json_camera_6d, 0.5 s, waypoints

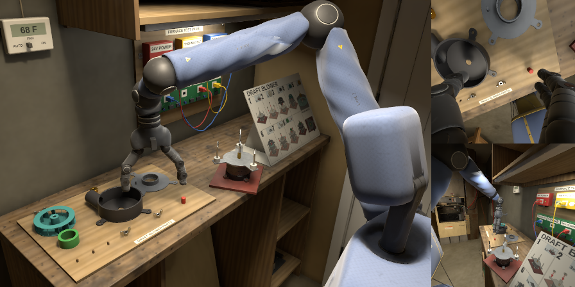R -179 110 1069, 0 91 41, 95 -13 28, 141, tips 0 -83 176, 15 81 178, -15 81 178. Base. Camera 654, 4 -91 -42
{"arm": {"position": [-0.179, 0.110, 1.069], "rotation": [-0.313, -0.385, 0.868, 0.950, -0.131, 0.285], "gripper": 0.141, "thumb": [0.000, -0.083, 0.176], "index": [0.015, 0.081, 0.178], "middle": [-0.015, 0.081, 0.178]}, "base": [0.000, 0.000, 0.000]}

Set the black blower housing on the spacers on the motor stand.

{"arm": {"position": [-0.276, 0.120, 1.048], "rotation": [-0.605, -0.317, 0.730, 0.796, -0.249, 0.551], "gripper": 0.141, "thumb": [0.000, -0.082, 0.176], "index": [0.015, 0.081, 0.178], "middle": [-0.015, 0.081, 0.178]}, "base": [0.000, 0.000, 0.000]}
